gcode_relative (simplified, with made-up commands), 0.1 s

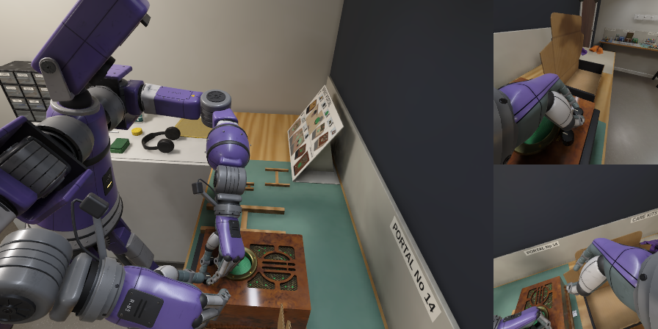R 420 -390 1254, 35 62 -71, 87 -50 -1, 17, tips 15 24 125, 15 69 126, 6 44 74, -10 40 66. L 380 -246 1058, -46 -37 -81, -63 78 0, 8, tips 16 -29 124, 16 -60 125, 7 -44 63, -10 -42 56. Base. Camera 483 -619 1641, -5 81 -58, 100 7 2

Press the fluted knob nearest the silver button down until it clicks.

T1 G91 G1 X0.0 Y0.0 Z0.0 A0.0 B0.0 C0.0 S17.5
T2 G91 G1 X0.0 Y0.0 Z0.0 A0.0 B0.0 C0.0 S0.0
